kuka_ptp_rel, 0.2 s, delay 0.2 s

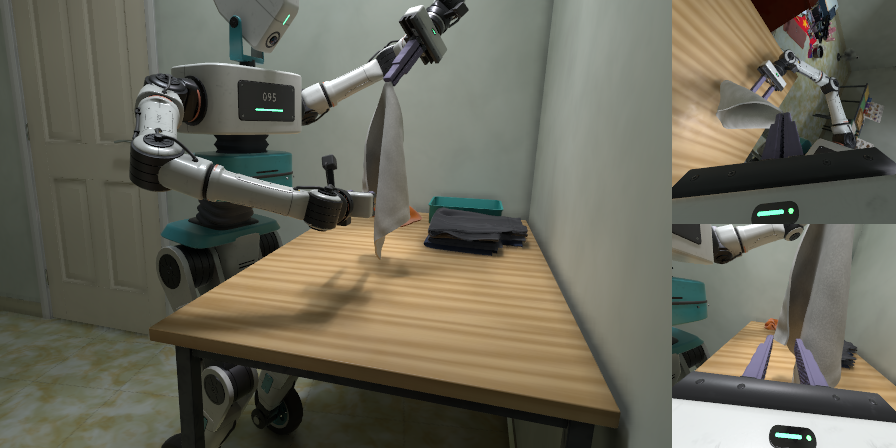R joints 62 37 -83 77 -17 67 -104, 431 8 955, -31 95 -5, 95 31 0, 40. L joints -59 146 83 69 151 -92 27, 462 78 1222, -21 -65 -73, -22 -70 68, 3. Torso joints 343. Base. Camera 997 -857 1120, -58 79 -22, 80 59 2

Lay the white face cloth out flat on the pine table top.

R: PTP_REL {A1 -0.18, A2 -1.23, A3 -0.06, A4 0.32, A5 -0.47, A6 -1.06, A7 0.27}
R: GRIP(39.9)
L: GRIP(5.1)
